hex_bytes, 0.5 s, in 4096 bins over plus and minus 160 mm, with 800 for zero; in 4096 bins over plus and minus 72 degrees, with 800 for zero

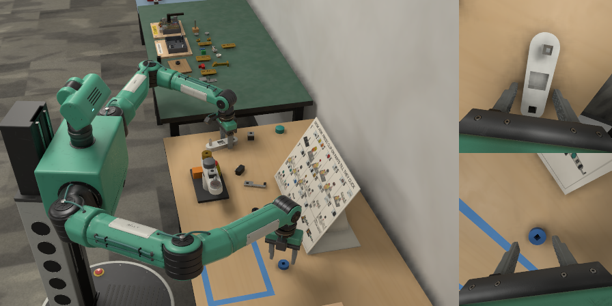R 161 1283 1157, 0 100 0, 95 0 -32, 60. L -23 1309 1839, 0 100 0, -43 0 90, 64. Base. Camera 1325, 0 60 80, 100 1 0

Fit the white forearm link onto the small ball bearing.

8008008008008008007377FF805802801804800B71800800800
